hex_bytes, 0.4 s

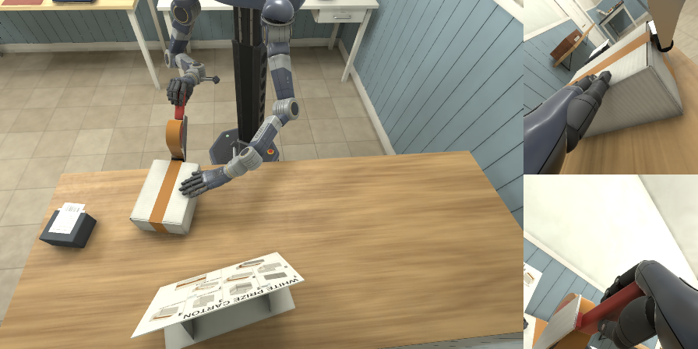R -297 690 767, -18 39 -90, -10 -92 -38, 17, tips 12 25 124, 22 55 125, 4 59 126, -13 53 122, -27 55 110. L -188 887 501, -31 94 -10, 91 33 26, 29, tips 55 -104 74, 27 -143 97, 4 -153 102, -18 -145 98, -40 -124 84. Base. Camera 1745, 3 84 54, 100 -3 0

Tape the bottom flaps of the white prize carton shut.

7FF7918437F17B3880FC680F8107FE800800800800800800800800800800800800800800800800800800D8D800800800800800800800800800800800800800800800800800800
